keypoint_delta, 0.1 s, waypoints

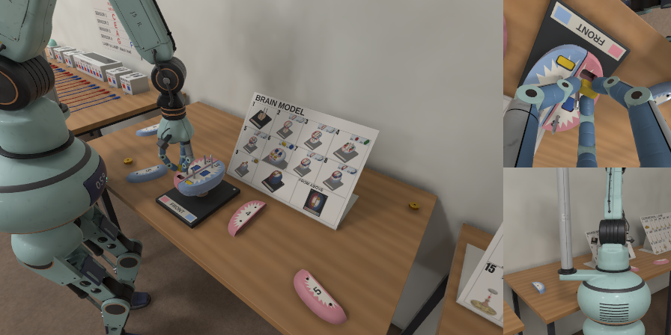R -186 455 638, -1 100 -3, -80 1 60, 14, tips 0 -17 147, 12 7 148, -12 7 148. Base. Camera 598, 2 58 81, 100 -4 0

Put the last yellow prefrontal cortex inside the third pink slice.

R500522500489500508511500491t500502499i493499497m507497497 B499500500
